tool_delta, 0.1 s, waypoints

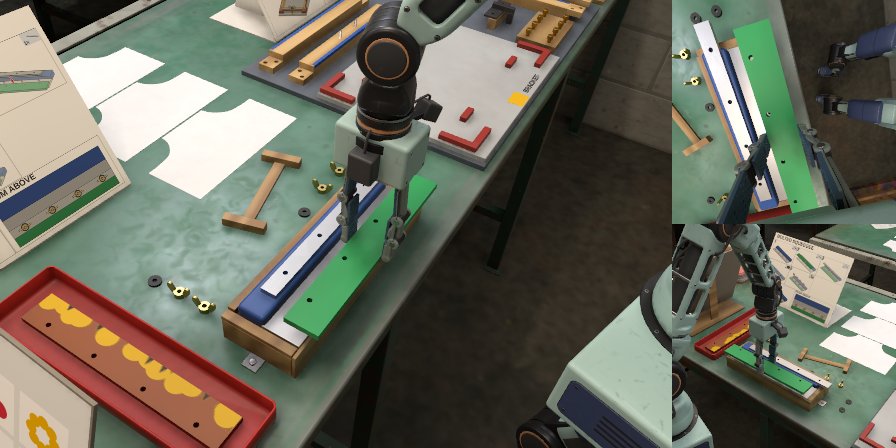R 77 594 582, 1 100 0, 85 -1 -53, 49. Base. Camera 1520, 4 70 71, 100 -5 0

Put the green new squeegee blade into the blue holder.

R498500503500499500490 B500500500
